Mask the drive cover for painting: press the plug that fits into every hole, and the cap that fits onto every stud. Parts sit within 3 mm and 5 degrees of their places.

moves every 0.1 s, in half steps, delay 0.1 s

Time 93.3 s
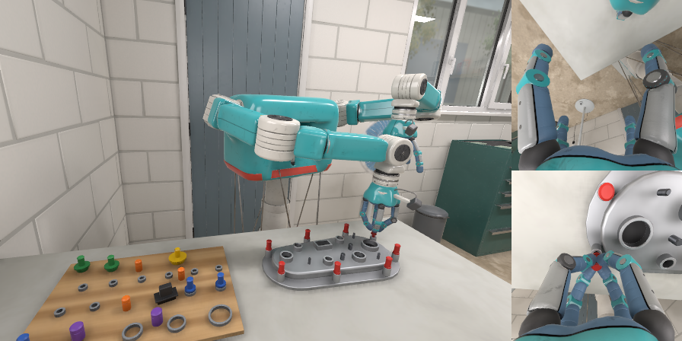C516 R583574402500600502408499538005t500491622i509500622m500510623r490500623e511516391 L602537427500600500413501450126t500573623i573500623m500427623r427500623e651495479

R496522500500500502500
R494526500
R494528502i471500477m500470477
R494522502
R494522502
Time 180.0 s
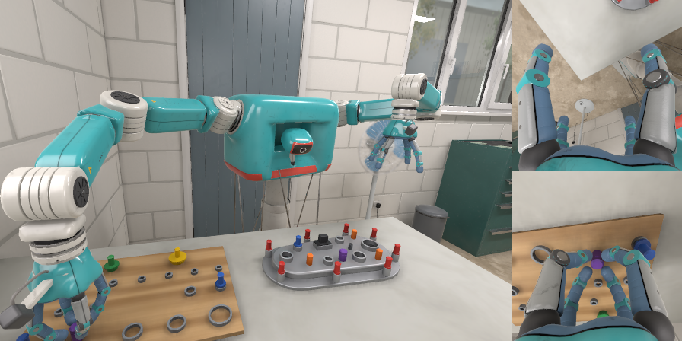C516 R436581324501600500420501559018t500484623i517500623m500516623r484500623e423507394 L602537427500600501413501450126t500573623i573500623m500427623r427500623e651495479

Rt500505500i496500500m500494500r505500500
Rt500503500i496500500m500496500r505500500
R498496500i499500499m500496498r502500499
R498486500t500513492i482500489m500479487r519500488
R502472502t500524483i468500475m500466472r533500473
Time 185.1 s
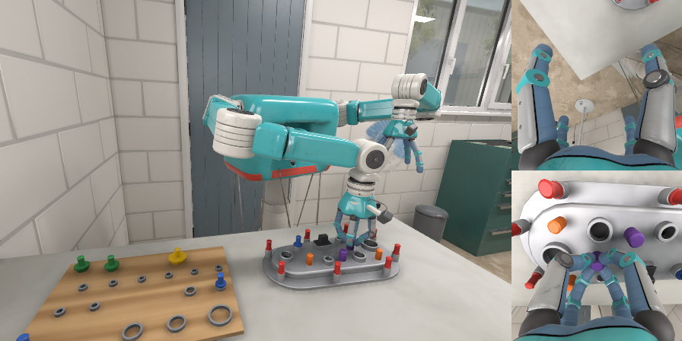C516 R562576386500600501414500551010t500489622i512500621m500512623r489500622e489513381 L602537427500600501413501450126t500573623i573500623m500427623r427500623e651495479

R494516502
R494522502
R494526502502500502500
R492528503
hold
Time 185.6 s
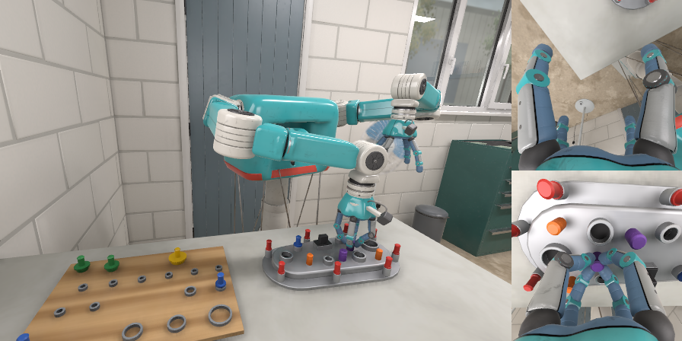C516 R562576386501600501414500551010t500488622i513500621m500512622r489500622e489513381 L602536428501600500413501450126t500573623i573500623m500427623r427500623e651495479

hold
R492520501t500516490i478500486m500476485r522500485
R494512502t500501500i499500500m500499500r501500500
R496506502t500499500i501500500m500501500r499500500
R498500502500500500500t500498500i502500500m500502500r498500500
Rt500497500i503500500m500503500r497500500
R498498502t500494500i506500500m500507500r494500500
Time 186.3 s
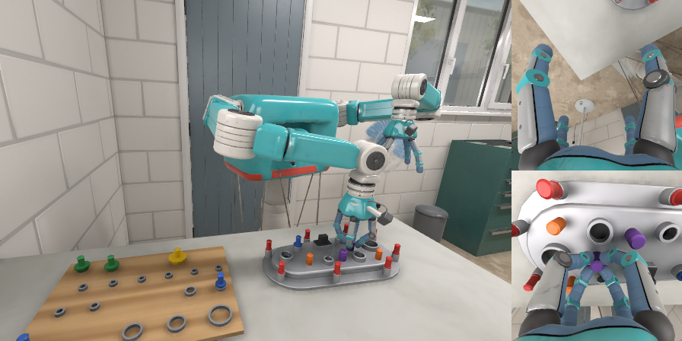C516 R562576386500600501414500551016t500485623i515500622m500514623r486500622e489513381 L602537427500600501413501450126t500573623i573500623m500427623r427500623e651495479

R498496502t500493500i507500501m500507500r493500500
R500490502i505500501
R500480502r497500501
R498472500
R484460495
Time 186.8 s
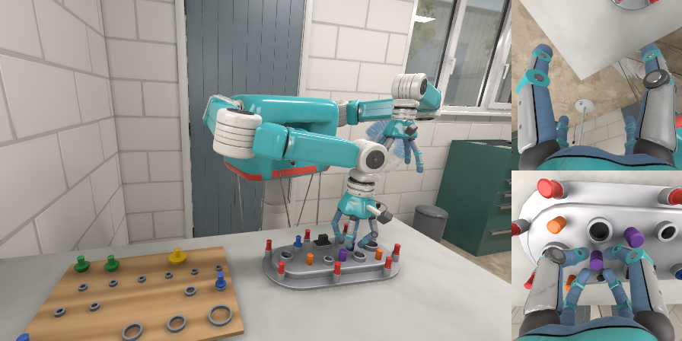C516 R562574386500600501414500551030t500478623i521500623m500521623r479500623e489511381 L602537427500600501413501450126t500573623i573500623m500427623r427500623e651495479

R469452490
R441458478t500507497i489500495m500489495r511500495
R416472468t500502500i499500500m500498500r501500500
R402488463t500509496i487500494m500487494r514500493
R398494461t500498502i504500502m500504502r496500502e404484500
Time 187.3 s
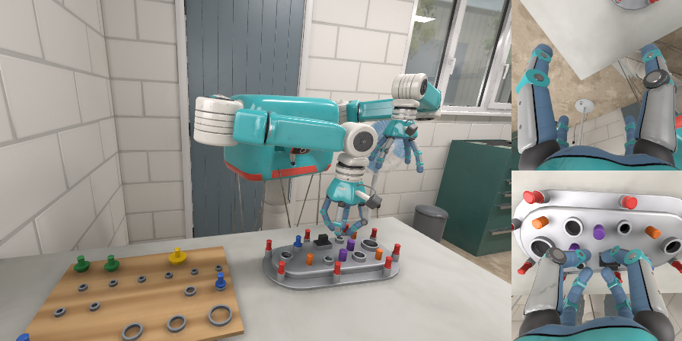C516 R547565380500600501414500551021t500482622i516500621m500517621r484500621e471506378 L602537427500600501413501450126t500573623i573500623m500427623r427500623e651495479

R398496461t500507498i490500496m500490496r510500496e405482506
R398496461t500496503i507500504m500507504r492500504
R398498461
R398500461t500495502m500508503r492500503
R400498461i504500501m500504501
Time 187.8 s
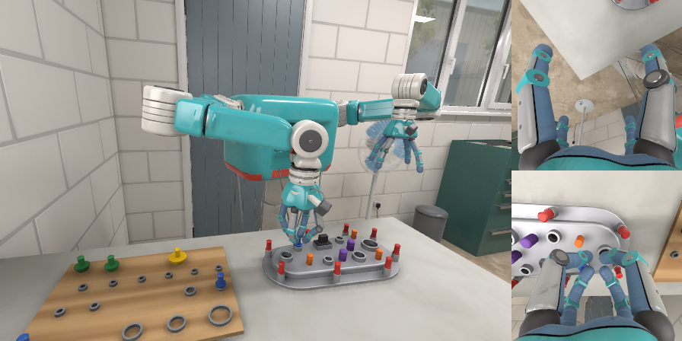C516 R520565369500600501414500551022t500482623i517500623m500518623r482500623e446502382 L602537427500600501413501450126t500573623i573500623m500427623r427500623e651495479

R400498461500502500500
R400500461
R402504463
R416510468
R434514475
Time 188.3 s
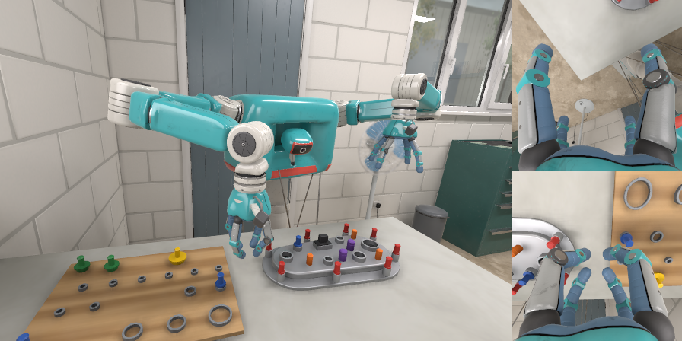C516 R494566357501600501414500552026t500480623i520500623m500520623r480500623e429499391 L602537427500600501413501450126t500573623i573500623m500427623r427500623e651495479

R459516485
R478514493
R492508497
hold
hold
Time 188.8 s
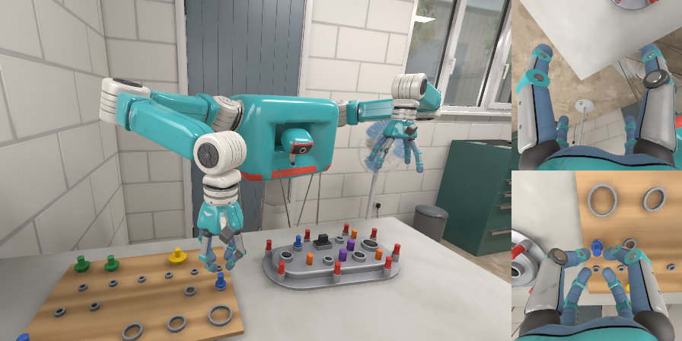C516 R486570354501600501414500551026t500480623i520500623m500520623r480500623e426500392 L602537427500600501413501450126t500573623i573500623m500427623r427500623e651495479

hold
hold
hold
R502498502
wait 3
R498506502
R498516502
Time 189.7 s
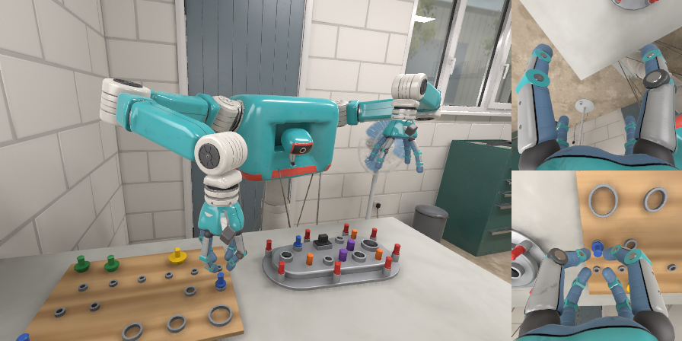C516 R487571354501600501414500551026t500480623i520500623m500520623r480500623e426500392 L602537427500600501413501450126t500573623i573500623m500427623r427500623e651495479

R498522500
R498522500t500504500i496500500m500496500r504500500
R498520502t500505500i495500500m500495500r505500500
R498516502t500505500m500495500r505500500
R498508502t500505500i495500500m500495500r505500500
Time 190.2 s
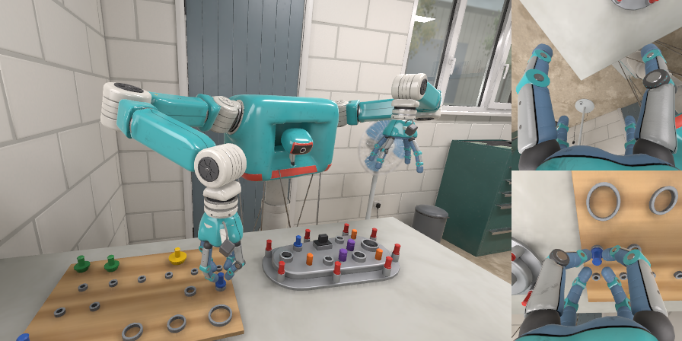C516 R487577354501600501414500552019t500484623i517500623m500517623r483500623e427503391 L602537427500600501413501450126t500573623i573500623m500427623r427500623e651495479

R500504502t500505500i495500500m500495500r505500500
Rt500505500i495500500m500495500r505500500
Rt500505500i495500500m500494500r506500500
Rt500501500i494500500m500499500r502500500
R498496500t500505497i493500496m500492496r508500496
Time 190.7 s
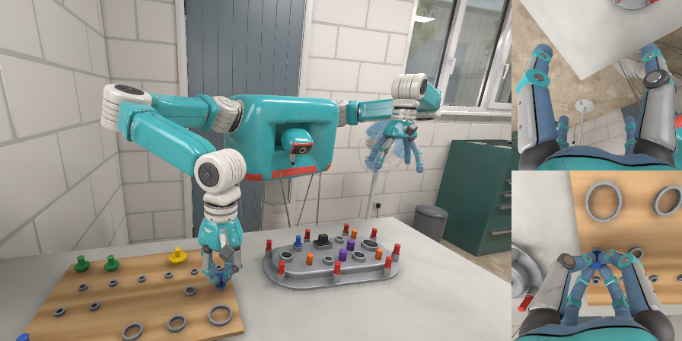C516 R487578354501600501414500552009t500490624i512500624m500512624r488500624e427503391 L602537427500600501413501450126t500573623i573500623m500427623r427500623e651495479

R498488500t500513491i481500487m500480487r519500487
R500474502t500521486i472500478m500470478r529500478
R506454504t500521485i471500477m500470476r530500476
R516438505t500520486i472500478m500470477r529500477e504472500
R535438510r529500478
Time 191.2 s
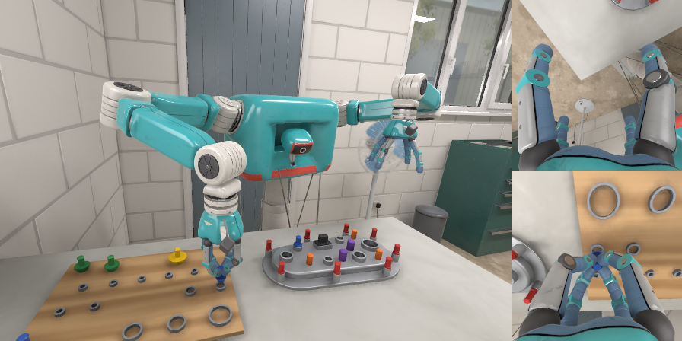C516 R487571354501600501414501551005t500491622i509500622m500510623r490500622e427500392 L602537427500600501413501450126t500573623i573500623m500427623r427500623e651495479

R555446516m500471478
R577462523500500500500
R592476528
R598488529
R598494529
